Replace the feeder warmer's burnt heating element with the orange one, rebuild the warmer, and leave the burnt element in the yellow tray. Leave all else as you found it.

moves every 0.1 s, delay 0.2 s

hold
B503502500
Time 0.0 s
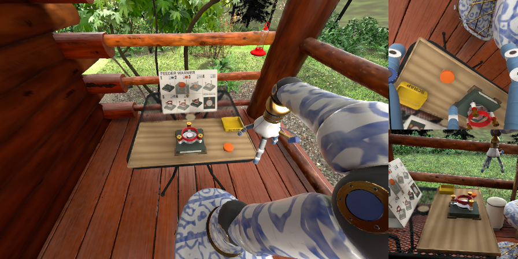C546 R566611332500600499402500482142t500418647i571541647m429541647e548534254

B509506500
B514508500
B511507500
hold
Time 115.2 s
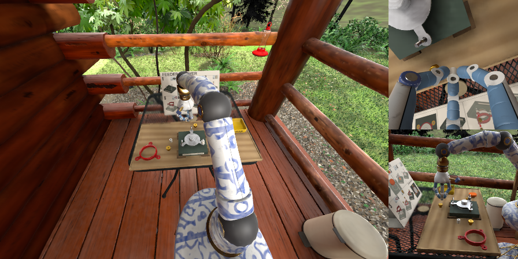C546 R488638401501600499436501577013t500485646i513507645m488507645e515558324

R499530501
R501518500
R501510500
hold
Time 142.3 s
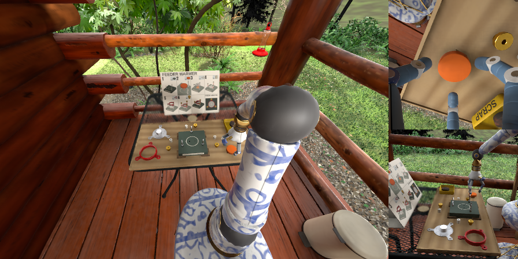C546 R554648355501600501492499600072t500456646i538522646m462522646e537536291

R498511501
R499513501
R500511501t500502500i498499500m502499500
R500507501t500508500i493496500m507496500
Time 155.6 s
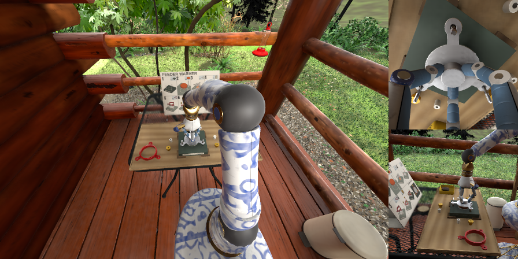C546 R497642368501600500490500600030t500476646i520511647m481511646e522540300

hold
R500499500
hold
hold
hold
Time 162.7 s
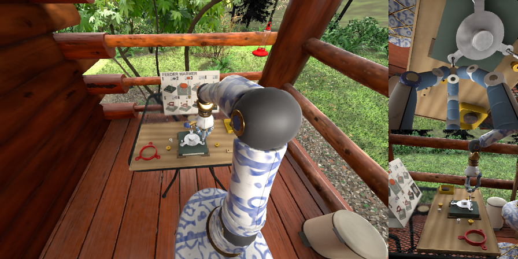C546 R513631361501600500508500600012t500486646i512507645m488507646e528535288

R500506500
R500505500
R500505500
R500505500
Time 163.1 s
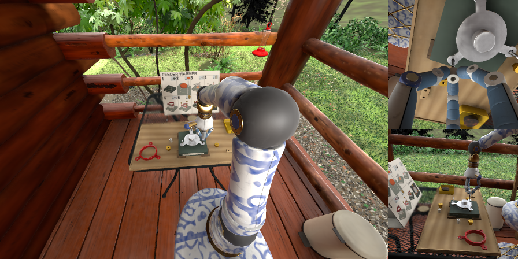C546 R513633361501600500508499600012t500486646i512507645m488507646e528535288

R500506500
R500505500
R500505500
R501505500
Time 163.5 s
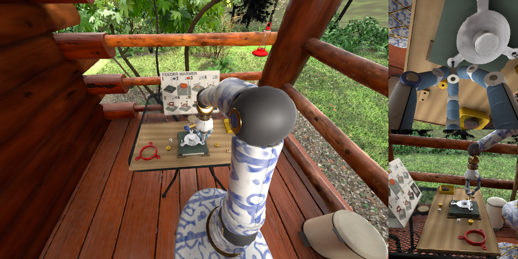C546 R513636361501600500508500600012t500486646i512507645m488507646e528535290

R501505500
R500505500
R500505500
R500505500
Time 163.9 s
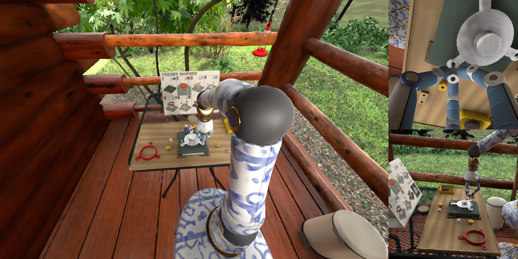C546 R513638361501600500508499600012t500486646i512507645m488507646e528536291

R500505500
R500506500
R500505500
R500505500
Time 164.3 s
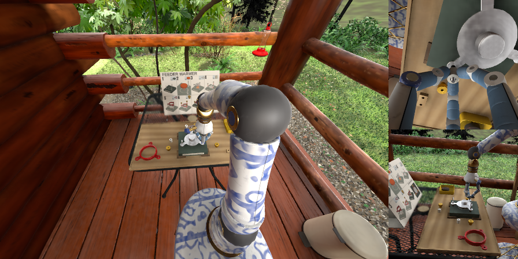C546 R513640361501600500508500600012t500486646i512507645m488507646e527536292

R500505500
R500505500i492496496
R500505500
hold
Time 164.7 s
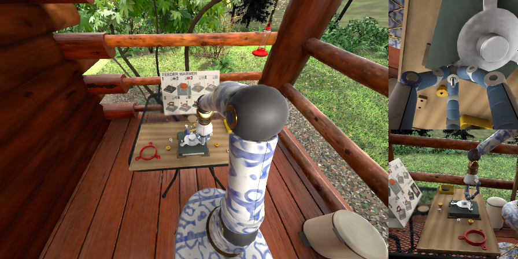C546 R513643361501600500508500600012t500486646i512507645m488507646e527536293

R500500500
hold
R500500500
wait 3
Rt500506497i494496497m508495495
Rt500502499i498499499m503498499
Rt500499500i501500500m499500500
Rt500499500i501501500m499501500
Rt500498500i501501500m498501500
Rt500498500i502501500m498501500
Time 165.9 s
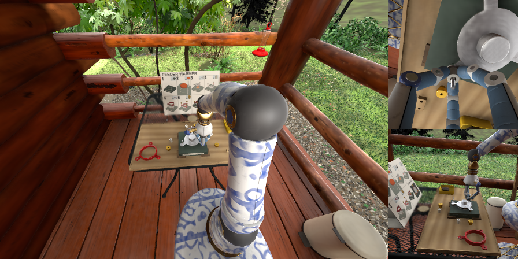C546 R513643361501600500508499600015t500485646i514508646m487507646e527536293

Rt500496500i503502500m497502500
Rm496502500
Rt500497500
Ri502501500
R500499500i501501501m499501500
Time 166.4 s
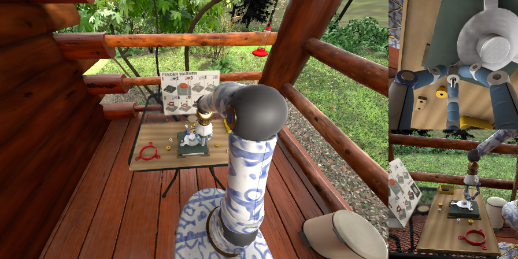C546 R513643361501600500508499600023t500480646i517510646m483509646e527537293

R500491500t500499500i501501501
R500482500t500498501i502501501m498501501
R498475503m498501500
R495473508
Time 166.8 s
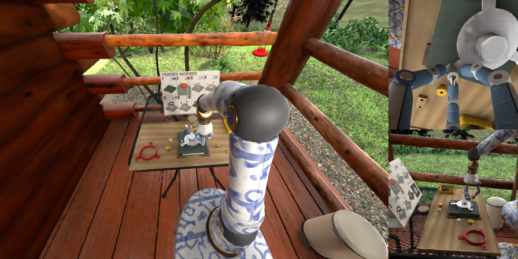C546 R513641361501600501508499600026t500479646i518511646m482510646e527536292

R488478520t500499500
R481486532
R475495540
R474500543
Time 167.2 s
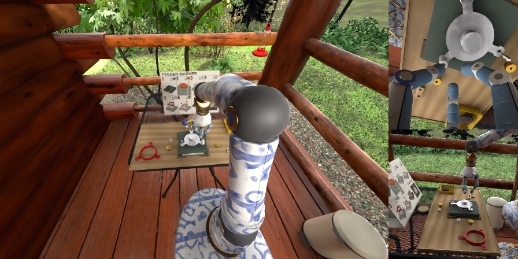C546 R509631367501600501508499600029t500477647i519511647m480511646e527536292

R474505544
R473509544
R474515543
R476521540
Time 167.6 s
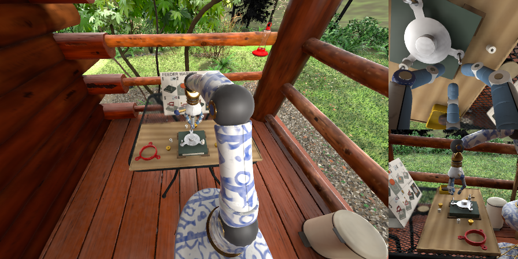C546 R496632387501600500508500600030t500477647i519511647m480511646e519547313

R480528533
R485533524
R492530514
R497522506
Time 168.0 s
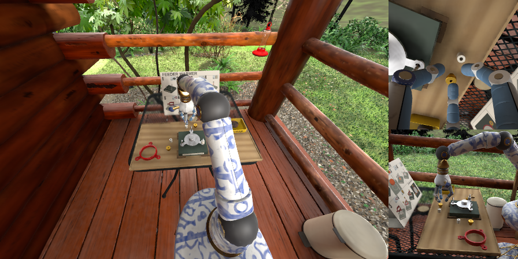C546 R489641400501600499508501600030t500477647i519511647m480511646e514558324

R499512501
hold
hold
hold
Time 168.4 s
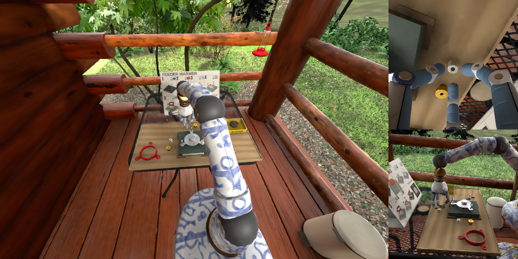C546 R487649403501600500508500600030t500477647i519511647m480511646e513564329

R501506500
R501512500
R500514500500501500500
R500512500t500503500i497498500m502499500
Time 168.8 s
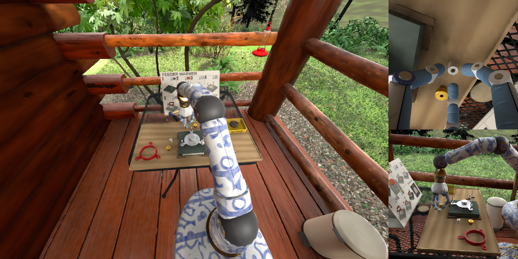C546 R487651403501600500507499600030t500477647i519511647m480511646e513564329

R500508500t500505500i496497500m504498500
Rt500505500i495497500
R500500500t500505500i495497500m504498500
Rt500505500m504498500
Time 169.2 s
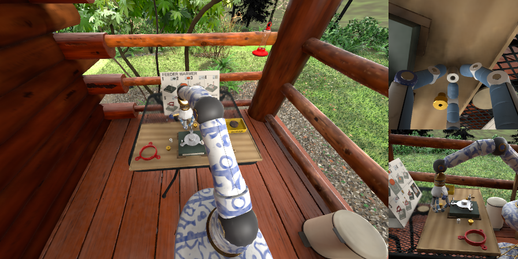C546 R487655403501600500508500600024t500480647i517510647m482510646e512565330

Rm504498500
Rt500503499i496498498m503498499
R500498500t500504498i494496497m505497498
R500489500
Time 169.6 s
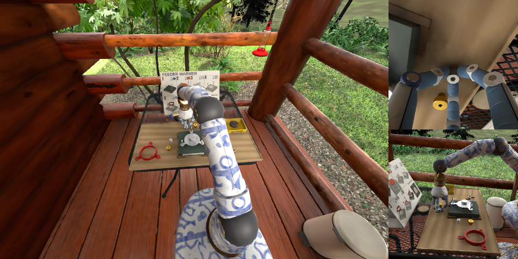C546 R487655403501600500508499600015t500485647i513508647m486508647e512565330

R501477499t500505498i493496497m506497497
R502462495t500506497i492495496m507496496
R505453489
R510453478t500507497i492495496m508496496
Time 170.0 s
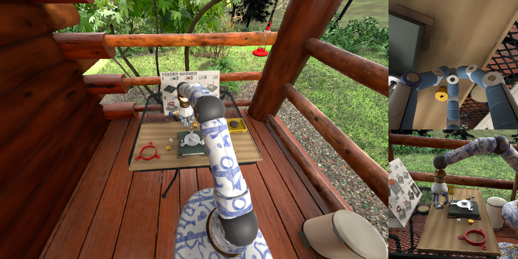C546 R487648403501600501508499600013t500486646i512507646m486508646e513564329

R514461469t500507497i491494496m509495496
R516475465t500508496i490494494m510494495
R515488468i489494494
R511496478
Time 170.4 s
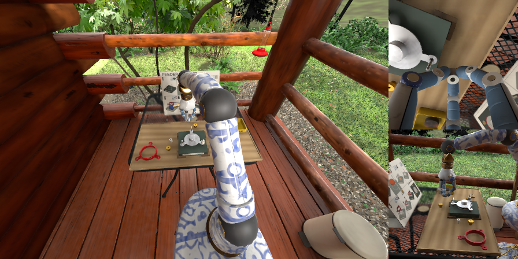C546 R492630393501600501508499600013t500486646i512507646m487508646e516552318

R506499488i490494495
hold
R501501499
hold
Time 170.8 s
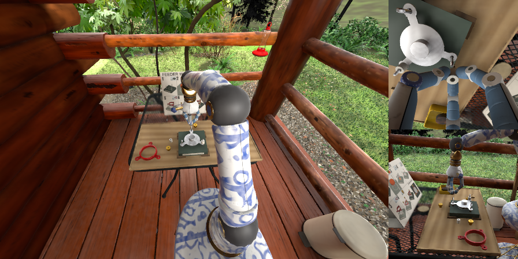C546 R496628385501600501508499600012t500486646i511507646m487507646e520545309

hold
hold
R500502500
R500504500
R499505500
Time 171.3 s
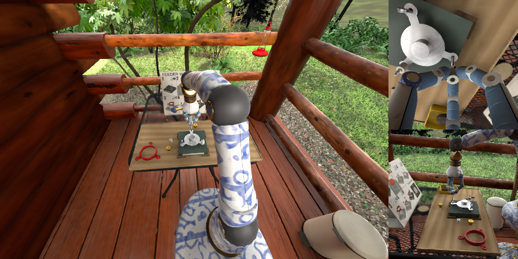C546 R496629385501600500508499600012t500486646i511507646m487507646e520545309

R499505500
R500505500
R501505500
R500505500
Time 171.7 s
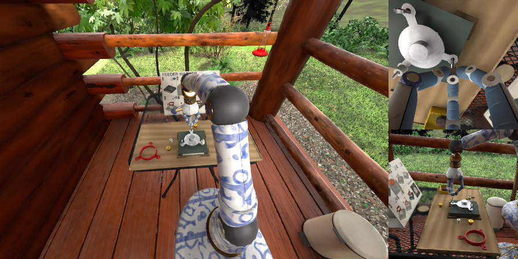C546 R496631385501600500508500600012t500486646i511507646m487507646e519545310

R500505500
R500505500
R500505500
R500505500
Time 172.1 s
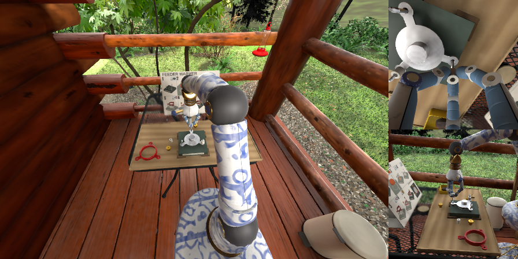C546 R496634385501600500508500600012t500486646i511507646m487507646e519546310

R500505500
R500505500
R500505500
R500505500
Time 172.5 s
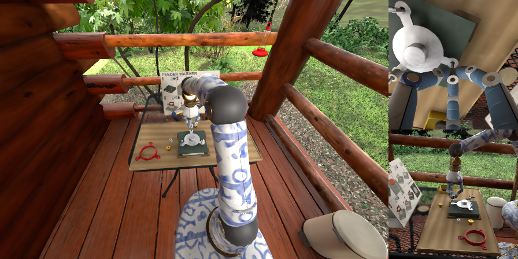C546 R496636385501600500508500600012t500486646i511507646m487507646e519546311

R500506500
R500506500
R501505500
R501504500
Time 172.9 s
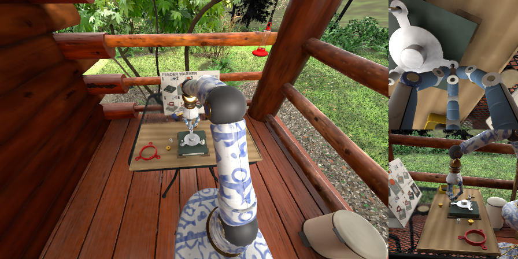C546 R496639385501600500508500600012t500486646i511507646m487507646e519547312

R500505500
R500505500
R500505500
R500505500
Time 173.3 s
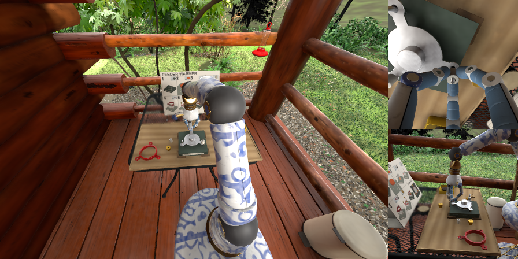C546 R496640385501600500508500600012t500486646i511507646m487507646e519547312

R500505500
R500505500
R500505500t500507497i491493495m510495495
hold
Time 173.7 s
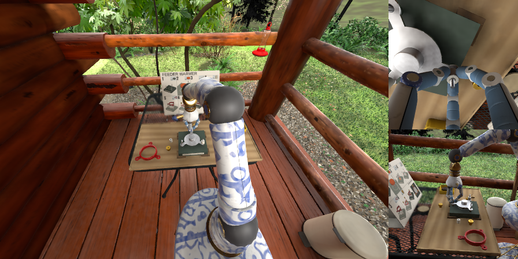C546 R496643385501600500508500600012t500486646i511507646m487507646e519548313

R500500500
hold
R500500500
hold
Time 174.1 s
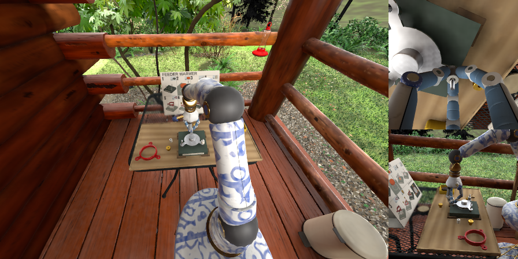C546 R496643385501600500508499600012t500486646i512506646m487507646e518548313

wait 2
Rt500506497i492495496m508496496
Rt500502499i497498499m503498499
Rt500499500i501500500m499500500
Rt500499500i501501500m499501500
Rt500498500i502501500m498501500
Rt500498500i502501500m498501500
Rt500495500i505503500m496503500
hold
Rm498501500
Rt500498500m499500500
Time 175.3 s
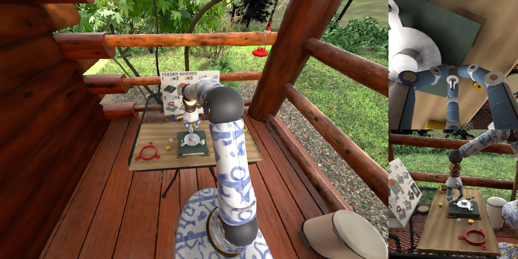C546 R496643385501600500508499600022t500481647i516509647m483510646e518548313

R500499500i501501500
R500492499
R500483499t500498500i502501500m499501500
R499477499500499500500
R496476499500497500500
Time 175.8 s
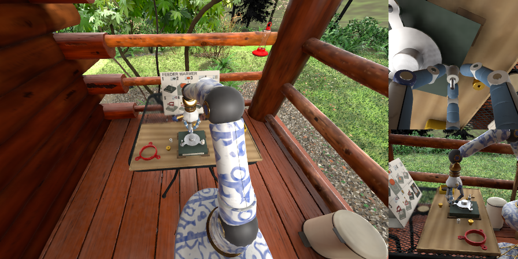C546 R496641384501600501508499600027t500478647i518510647m481510646e519547312

R486483495500494500500
R475492490500491500500
R464500486499488500500
R457505484499486500500
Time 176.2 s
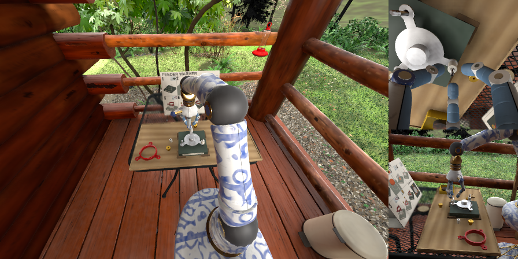C546 R493633384501600501504499600030t500477647i520511647m480511646e519545310

R455511484500485500500
R457516484500485500500
R466524487500486500500
R476530491500488500500
